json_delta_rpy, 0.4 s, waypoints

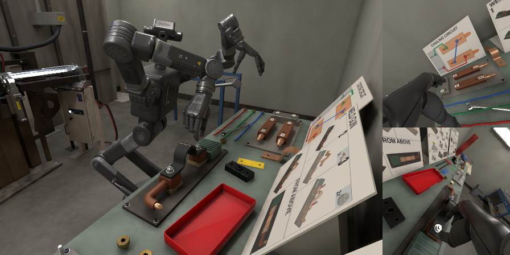R 381 -443 114, 0 0 -100, -22 -98 0, 12, tips 15 27 125, 15 66 126, 6 44 74, -10 40 66, -21 39 59. L 502 -44 267, 0 0 -100, -100 0 0, 96, tips 15 12 123, 21 -106 124, 4 -106 125, -13 -107 122, -28 -104 102. Base. Camera 538 -1095 437, -25 88 -40, 96 28 1

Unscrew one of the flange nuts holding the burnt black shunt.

{"right": {"position": {"x": -4.3, "y": -2.5, "z": -37.0}, "thumb": {"thumb_x": 0.0, "thumb_y": 0.3, "thumb_z": -0.1}, "index": {"index_x": -0.6, "index_y": 0.4, "index_z": 0.1}, "middle": {"middle_x": -0.1, "middle_y": -0.1, "middle_z": 0.6}, "ring": {"ring_x": -0.1, "ring_y": 0.0, "ring_z": 0.1}, "little": {"little_x": 1.1, "little_y": 0.0, "little_z": 0.0}}, "left": {"position": {"x": 0.1, "y": 0.0, "z": 0.0}, "rotation": {"roll": 0.1, "pitch": 0.0, "yaw": 0.0}}, "base": {"forward": -0.1, "left": 0.1, "turn_left": 0.0}}
